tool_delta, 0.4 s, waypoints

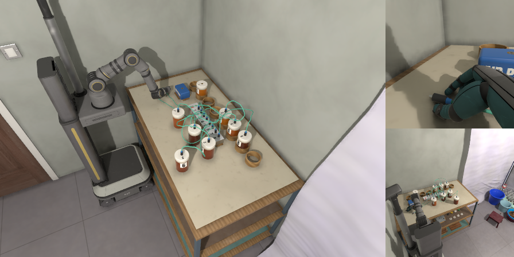R -212 1169 1504, -30 65 70, 89 -6 45, 13, tips 16 21 105, 13 57 106, 5 36 62. Base. Camera 1187, 0 73 68, 100 0 0

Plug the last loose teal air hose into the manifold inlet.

R498499505500499500487t496507499i500489500m500500500 B500500500
